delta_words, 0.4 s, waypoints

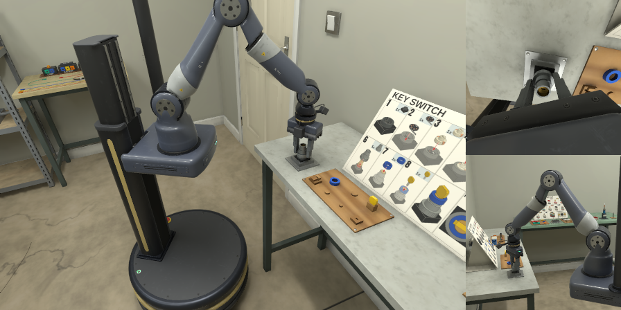R 215 571 870, 0 100 0, 74 0 -67, 40. Base. Camera 1417, -3 55 84, 100 6 0

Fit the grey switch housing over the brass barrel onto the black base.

R right 0 ccw 51 close 7 B500500500
